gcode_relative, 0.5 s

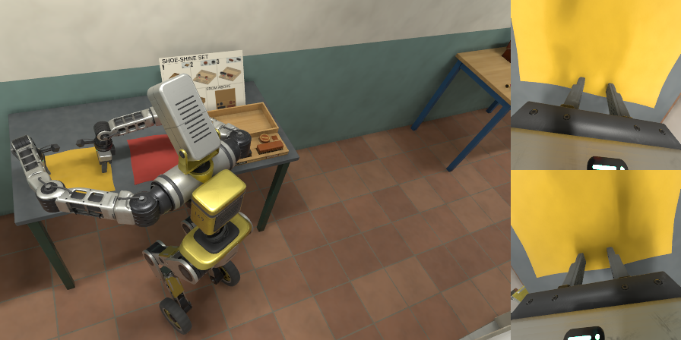R 480 125 16, 6 13 -99, 91 -40 0, 40. L 565 320 17, -5 -13 -99, -92 40 0, 40. Base. Camera -516 579 1337, 32 -55 -77, -73 -66 17

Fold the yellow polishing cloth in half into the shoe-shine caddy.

T1 G91 G1 X0.3 Y0.4 Z-5.2
T2 G91 G1 X-0.6 Y-1.0 Z-5.7
